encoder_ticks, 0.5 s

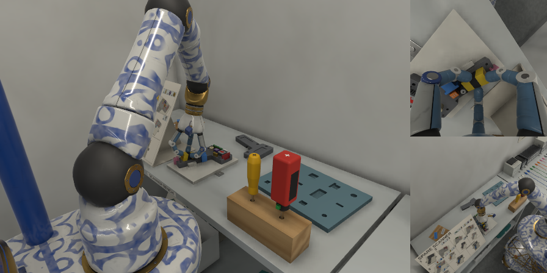R joints -25 41 12 95 3 54 -73, 415 291 843, -23 5 -97, -26 96 12, 27, tips 0 -22 132, 19 10 132, -19 11 133. Torso joints 497. Base. Camera -70 -424 1303, 57 71 -42, 77 -64 -5
1760,2510,2182,3132,2086,2663,1213,27,0,-22,132,19,10,132,-19,11,133,497,0,0,2048

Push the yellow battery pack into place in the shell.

1698,2455,2147,3204,2034,2577,1282,11,0,-19,130,15,8,131,-14,8,130,497,0,0,2048
